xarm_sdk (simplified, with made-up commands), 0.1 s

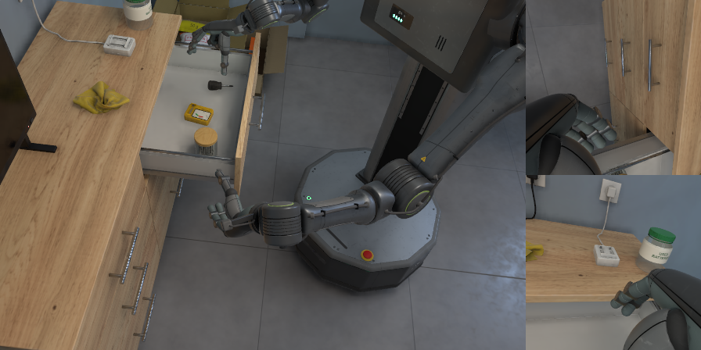R 414 -497 839, 36 -1 -93, 25 -96 10, 112, tips 18 -9 148, 29 121 149, 7 121 149, -12 48 78, -26 47 71. L 729 -20 931, -19 -97 -14, -21 -10 97, 90, tips 18 -2 148, 25 -110 149, 5 -109 149, -15 -110 145, -33 -112 128. Camera 1109 498 1863, -43 -43 -80, -77 64 7
right.set_servo_cartesian([414.0, -496.8, 839.5, 173.6, -20.0, 16.8])
right.set_gripper_position(832)
right.move_thumb(18.3, -8.8, 148.1)
right.move_index(28.5, 120.8, 149.1)
right.move_middle(7.1, 120.8, 149.1)
right.move_ring(-12.1, 48.2, 78.1)
right.move_little(-25.7, 46.6, 70.6)
left.set_servo_cartesian([729.3, -20.4, 931.3, 98.1, -10.9, -12.5])
left.set_gripper_position(668)
left.move_thumb(17.8, -1.9, 148.0)
left.move_index(25.4, -109.6, 149.5)
left.move_middle(5.1, -109.4, 149.5)
left.move_ring(-14.7, -110.1, 144.9)
left.move_little(-32.9, -111.8, 127.9)

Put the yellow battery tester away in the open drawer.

finish()
